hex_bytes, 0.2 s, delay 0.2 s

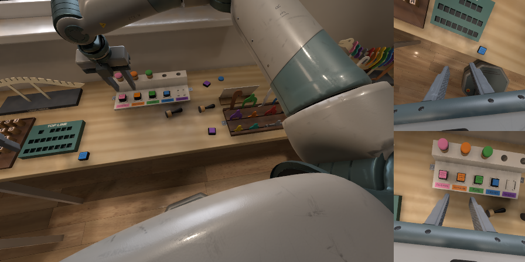R -273 392 444, -5 95 30, 99 1 15, 50. L -513 361 158, 0 100 1, 79 -1 62, 50. Base. Camera 548, 0 85 53, 100 0 0

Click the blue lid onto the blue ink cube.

7F28087EB8008008009CD7EA7FE7F38008008009C9808802800
